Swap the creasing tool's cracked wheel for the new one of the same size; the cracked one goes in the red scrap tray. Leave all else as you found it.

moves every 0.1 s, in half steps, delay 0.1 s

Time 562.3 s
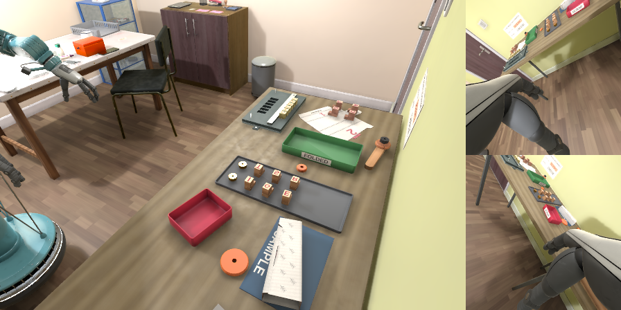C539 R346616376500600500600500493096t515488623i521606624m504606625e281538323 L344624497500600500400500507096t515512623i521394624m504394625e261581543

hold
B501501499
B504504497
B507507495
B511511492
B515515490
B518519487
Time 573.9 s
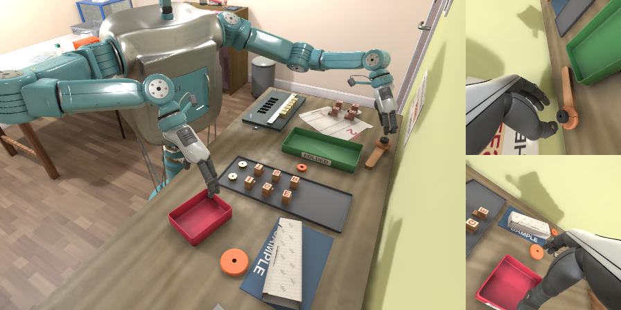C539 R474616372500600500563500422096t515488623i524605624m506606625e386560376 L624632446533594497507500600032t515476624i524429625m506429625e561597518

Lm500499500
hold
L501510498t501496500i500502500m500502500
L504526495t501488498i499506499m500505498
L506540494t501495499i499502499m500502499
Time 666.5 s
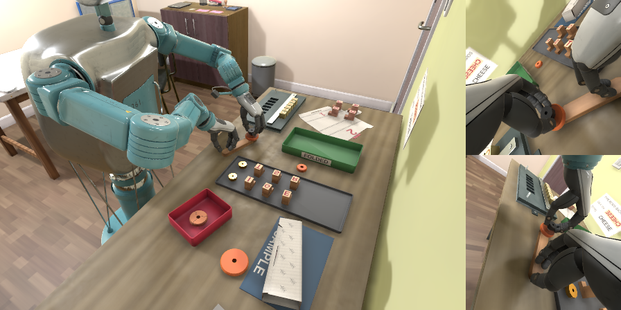C539 R486647443502600501590498544018t515530624i524563625m506563625e456579361 L511642463500600501428499570019t515470624i524435625m507436625e479604550

Ri501504501 L500502500498604501500e526438504
L502500499499598502500
L501500498500600500500
Rm500502501 L501502498500608500500
L500502500500614500500
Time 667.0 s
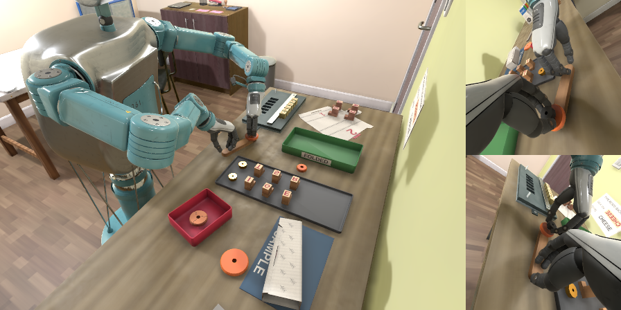C539 R486647443502600501590498544018t515530624i524563625m507563625e456579361 L511642463500600501513499599019t515470624i524436625m506437624e485593549

L500500500500616500500
L500500500500616500500
L501500498500616500500e525478389
Ri500505502 L501500498500612500500t502487496i499507498m500506498
R497516497 L501500498500594500500t500497500i500501500m500501500e509474415
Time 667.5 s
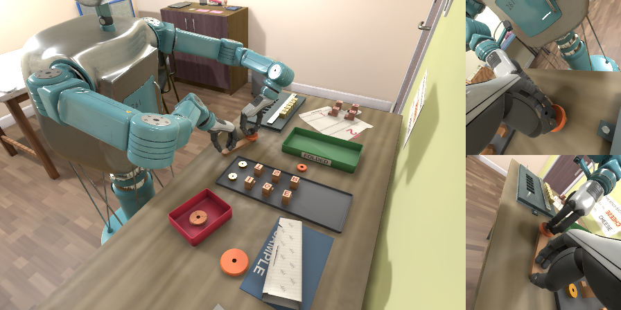C539 R486647443501600501590498544018t515530624i524563625m507563625e456579362 L511642463500600500592500540019t515470624i524436625m506437624e493592524

L500500500500560500500t500501500i500499500m500499500e507472448
Ri501505501m500502501 L502500501502504499500t499501500i500498500m500498500
L502502501502452499500t499501500i500498500m500498500
L502504501501414498500t500501500i500497500m500497500
L502502501500392500500t500505500i500496500m500495500
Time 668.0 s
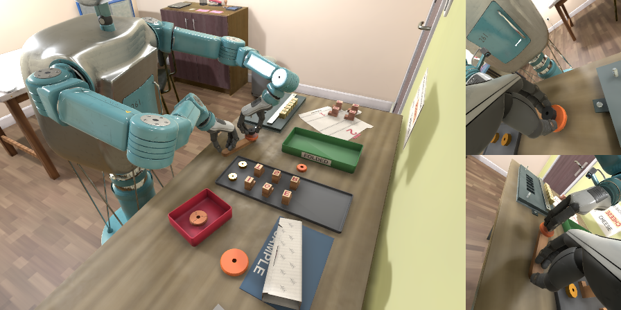C539 R486647443502600501590498544018t515530624i524563625m506563625e456579361 L511642463500600500599500511024t515473624i524434625m507435625e494588516

L501502502500384500500i500496500m500495500
L502502501500382500500
L502502501498382499500t500501500e466500607
L502502501498386499500
L500500500498394499500
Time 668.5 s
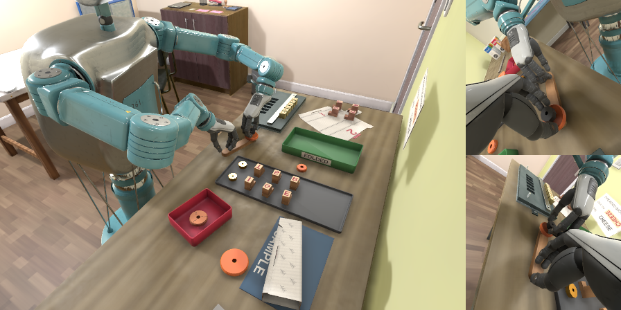C539 R486647443502600501590498544018t515530624i524563625m506563625e456579361 L511643463500600501544499590033t515478624i524429625m507429625e488592543

L498502499498402499500e472506550
Rm500502501 L498500499498404499500e470536529
Ri501505501 L501502498498402501500e469568505
L502500499498396499500e477570485
L504502499500390500500
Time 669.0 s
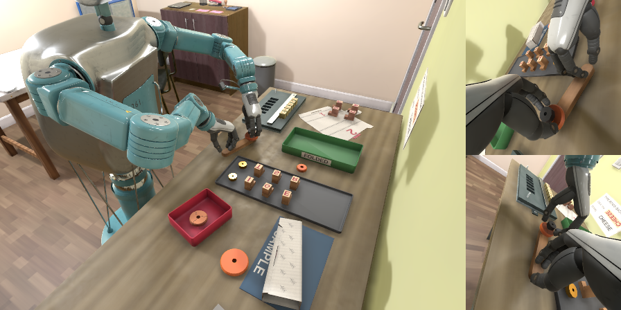C539 R486647443501600501590498544018t515530624i524563625m506563625e456579361 L511643463500600501456499590034t515478625i524429625m507429625e481597554

L504500499501394498500t500494500i500505500m500504500
Ri501505502 L504500499501410498500
L502500499501448498500t500494500i500505500m500504500
L502502501500506500500t500495500i500505500m500504500
L502502501502558501500t501499500i500501500m500502500
